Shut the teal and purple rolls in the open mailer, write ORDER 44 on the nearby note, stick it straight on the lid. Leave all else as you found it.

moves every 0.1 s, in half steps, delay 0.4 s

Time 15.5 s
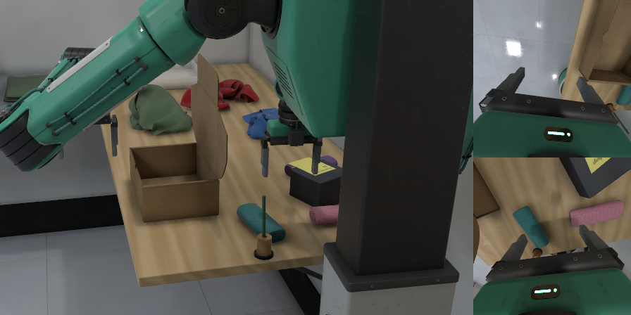C522 R532655613500600500598500518110e592634550 L414645610500600501598499518110e410598517

R502498499 L502498499
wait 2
B499501499
R503498501 L503496497 B498502498
R503498503 B498503498
R503498503500498500500 B498503498
R504500505 B497503497
R504500507 L502498499 B497504496
R506498504501498502500 B497505496
R504498505 B496505495
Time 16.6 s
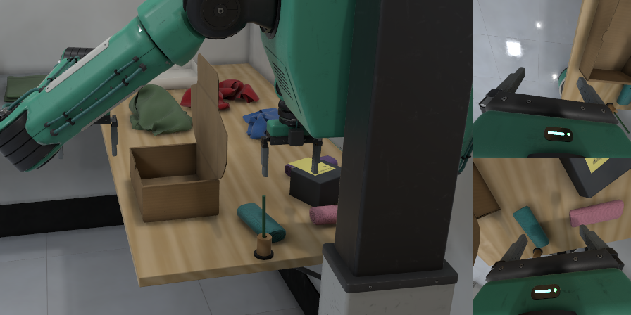C522 R532655612500600500598500518110e591634549 L414645610500600501598499517110e410598517

R504498507500498500500 B495505495
R505498509 B495506494
R506498511500498500500 B495507494
R506500511500496500500 B494508494
R506498511 B494508493
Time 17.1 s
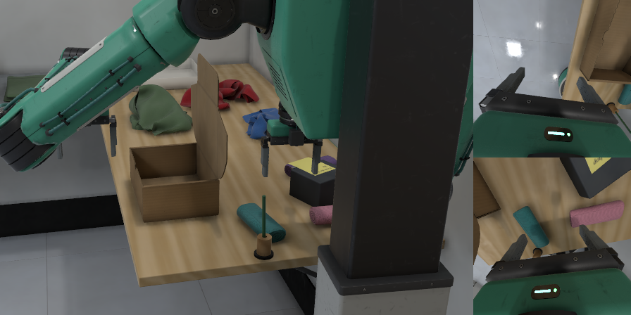C522 R532655613500600500598500518110e591634548 L414645610501600501599499516110e408598517

R506498511502498499500 B494508493
R506498513500498500500 B493508492
R507500514500496500500 B492509492
R505498515 B492510491
R505498515501496502500 B492510491
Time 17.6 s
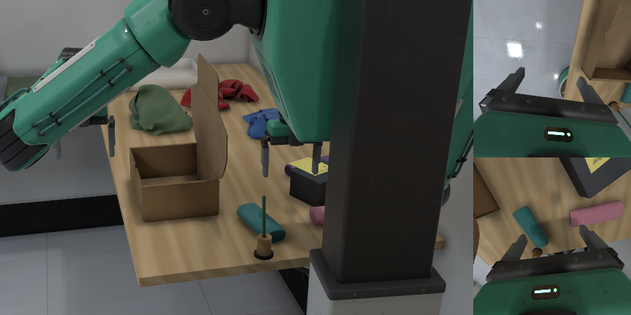C522 R532655613500600500598500518110e588634546 L413645610501600501599499513110e405598517

R505498515501496502500 B492510491
R508500516500496500500 B492511491
R508498516500496500500 B491512490
R506498517500496500500 B491512489
R506498517502496499500 B491512489
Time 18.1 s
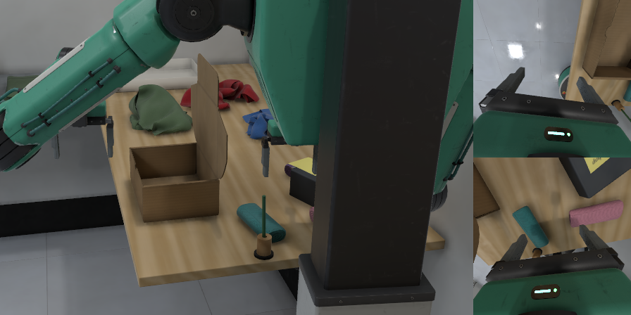C522 R532655613500600500598500518110e586633543 L412645609501600501599499510110e401598517

R508498518500496500500 B491512489
R509498520500496500500 B490512489
R509498520500496500500 B490513489
R507498519500496500500 B489513489
R507498519500494500500 B489513488
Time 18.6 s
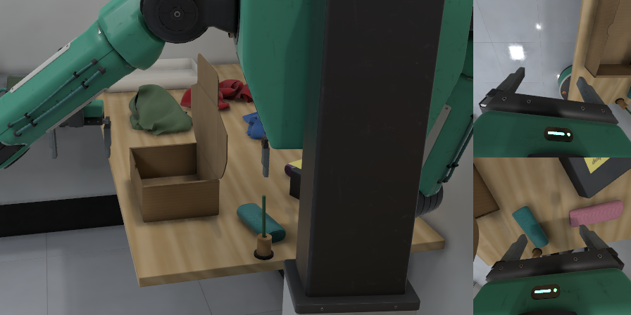C522 R532655613500600500598500518110e583632541 L410645609501600501600499506110e396598517

R507498521 B489513488
R509498520501496502500 B490514488
R509500520501494502500 B489514488
R508498523 B489514487
R508498523502496499500 B489514487
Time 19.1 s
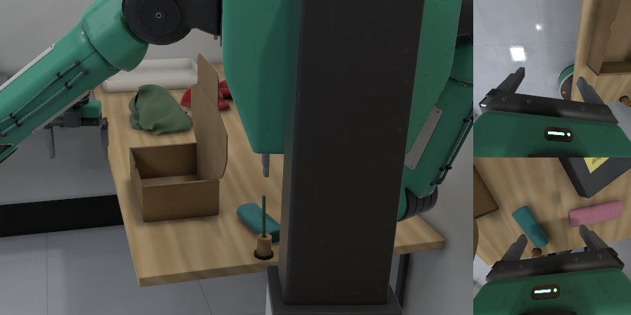C522 R533655612500600500598500518110e579631538 L409645608501600501600499502110e391598517

R507498521502494499500 B489515487
R510498522500494500500 B489515488
R507498521500496500500 B489514487
R507498521500496500500 B489514487
R510498522500494500500 B488514487
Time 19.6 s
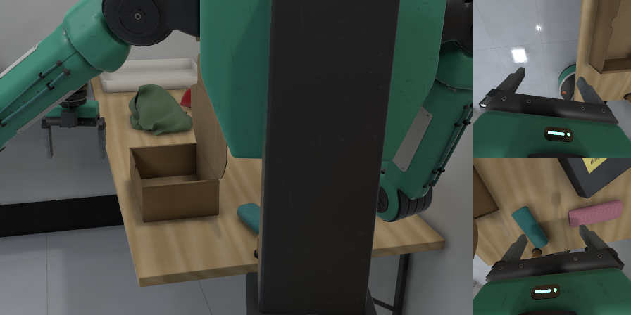C522 R533655613500600501598500518110e576629534 L407645608501600500600500497110e385598518

R510498522 B488515488
R507498521501496502500 B489515487
R507498521501494502500 B489514487
R507498521500494500500 B489514487
R509498520500496500500 B489514488
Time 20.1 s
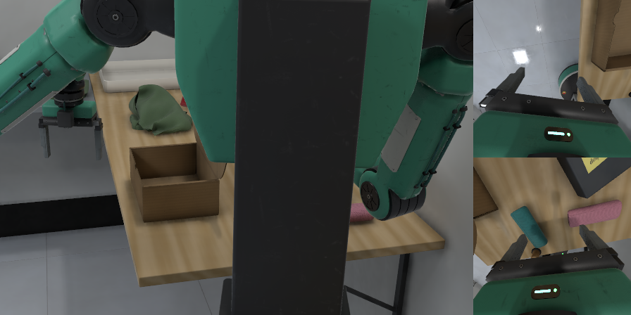C522 R533655612500600500598500518110e571627531 L406645607500600500600500493110e379598518

R507496521502496499500 B489514488
R507500521502494499500 B489514488
R509498520 B489514488
R509498520500496500500 B490513488
R507498519500496500500 B490513488
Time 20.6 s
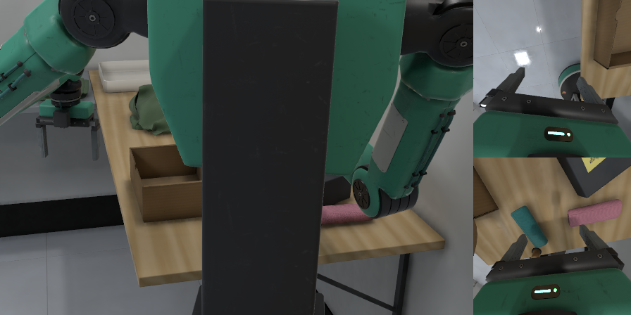C522 R533655612500600500598500518110e567624529 L404645607501600500599499488110e373598519

R507498519500496500500 B490513488
R507498519501496502500 B490513489
R506498517501494502500 B490512489
R508498516 B490512489
R508498516500496500500 B491512490
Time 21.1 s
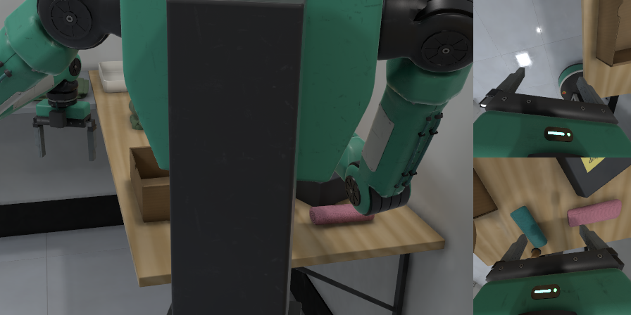C522 R534655612500600500598500517110e563622526 L403645607501600500599500484110e368598521

R508498516500496500500 B491511490
R506498517502496499500 B492511490
R507498514502496499500 B492511490
R506498513500496500500 B492510491
R505498513 B492509492
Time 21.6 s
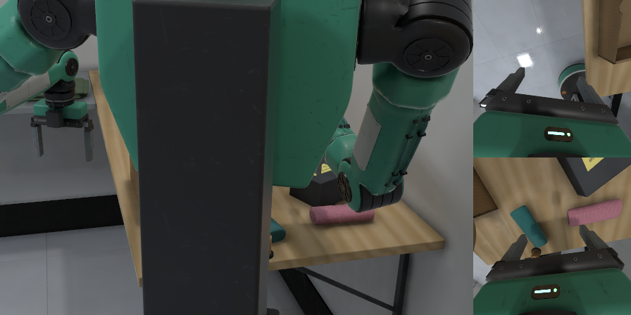C522 R534655612500600500598500518110e560619524 L401645607501600500598500481110e364598522

R505496513500498500500 B493509492
R506498513500496500500 B493509492
R505498513 B493509492
R504498511502498499500 B493508493
R505498509502498499500 B494508493
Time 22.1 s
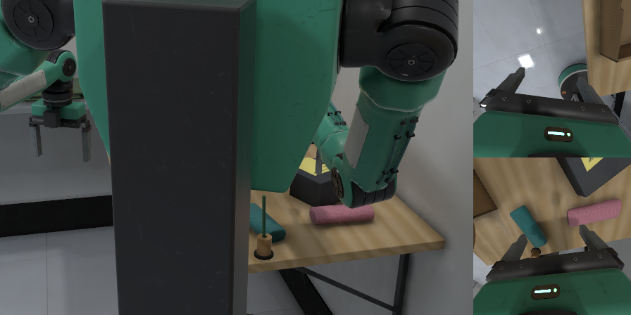C522 R534655612500600500599500517110e556617523 L400645607501600500597499477110e360598523

R504498507501496502500 B495507494
R504498507 B495506494
R504498507500498500500 B495505495
R504498507 B496505495
R502496506 B497505496
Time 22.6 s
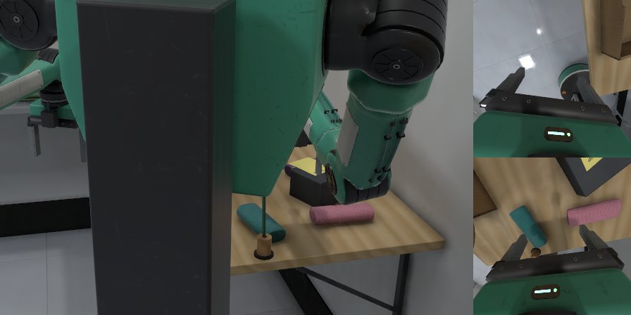C522 R534655612500600500598500517110e553614521 L399645607501600500597499475110e357598524

R502498506500498500500 B497505496
R503498503 B497504497
R503498501 B497503497
R503498501 B498502498
B498502498
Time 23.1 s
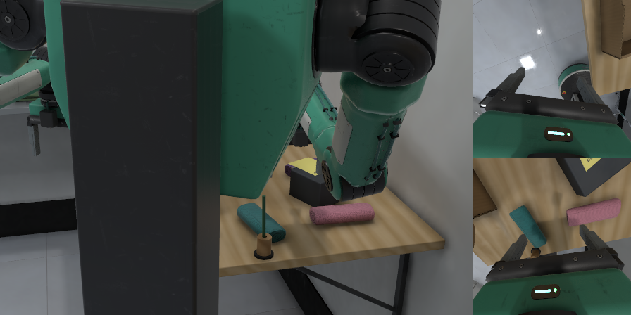C522 R534655612500600500599500517110e551612521 L399645607501600500596499473110e355598525

R502498499
R502498499
hold
hold
hold
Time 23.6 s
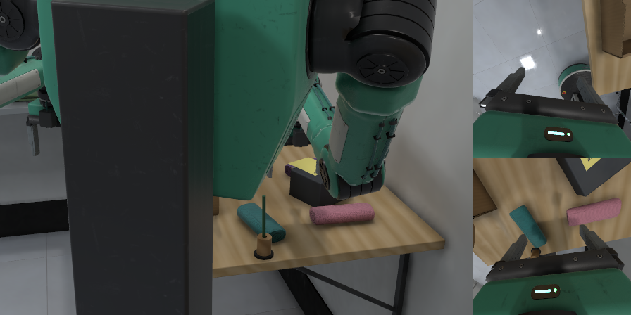C522 R534655612500600500599500517110e550611520 L398645607501600500596500472110e353598525

hold
R488500489501494502500
R475504481499486503500
R453508468499474504500
R440510459498468507500
R446510461498472507500
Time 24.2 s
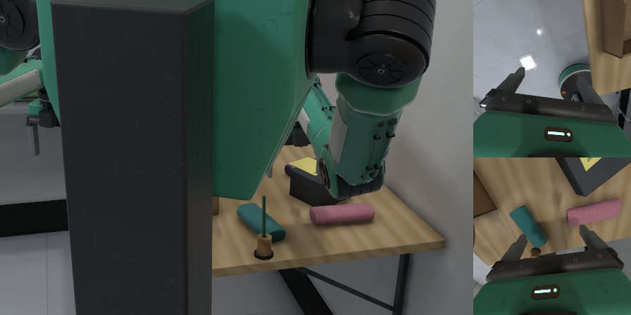C522 R534655612500600500599500517110e550612520 L398645607501600500596499472110e353598525

R463504473499480504500
R482502485499490503500
hold
hold
hold
